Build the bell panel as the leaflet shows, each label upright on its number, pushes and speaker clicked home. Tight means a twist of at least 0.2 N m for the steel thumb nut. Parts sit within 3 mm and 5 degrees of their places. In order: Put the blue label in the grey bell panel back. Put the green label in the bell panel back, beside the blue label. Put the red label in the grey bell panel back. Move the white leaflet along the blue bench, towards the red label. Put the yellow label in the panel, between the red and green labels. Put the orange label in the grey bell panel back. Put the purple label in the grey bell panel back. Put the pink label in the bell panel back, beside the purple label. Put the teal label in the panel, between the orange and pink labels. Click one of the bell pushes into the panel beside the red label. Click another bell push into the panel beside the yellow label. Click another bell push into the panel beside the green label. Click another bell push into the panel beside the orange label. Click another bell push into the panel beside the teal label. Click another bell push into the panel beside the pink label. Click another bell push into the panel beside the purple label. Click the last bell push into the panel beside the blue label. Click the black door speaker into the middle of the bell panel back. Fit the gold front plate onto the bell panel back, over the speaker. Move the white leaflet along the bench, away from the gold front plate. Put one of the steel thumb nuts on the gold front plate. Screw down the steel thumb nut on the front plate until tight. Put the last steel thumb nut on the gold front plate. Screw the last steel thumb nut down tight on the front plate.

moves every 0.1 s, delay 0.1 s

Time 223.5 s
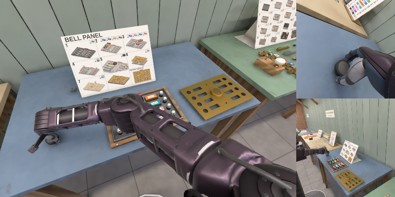C550 R403637313500600500409501541045t513510604i520568605m505569605r492534555l482533550e490578303

R500500499t500499500i500501500m500498500
Rt501512499i500495500m500495499r500500499l500500499
Rt502525495i499489498m500489497r500500498l500500498
Rt503534490i499483497m500485495
Rr500500497l501500498
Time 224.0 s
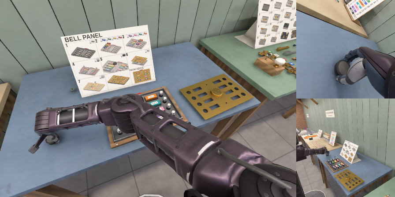C550 R403637313500600500409500542041t513513604i520566605m505566605r492534554l482533549e490579303

Rt503533490i498482496m499482495l501501498
Rr500500498
Rr500500498l500500498
R500492499
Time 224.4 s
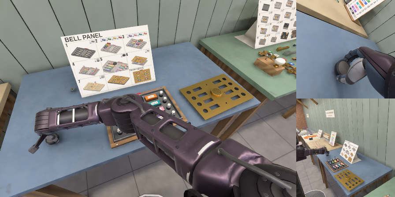C550 R403637313500600500409500542040t513513605i520566605m504566605r492534551l483534547e490579303

R500477499m500483495r500500498l500500498
R507467502500502500500
R520467507500505500500
R537476513500508500500r500501498l500501498
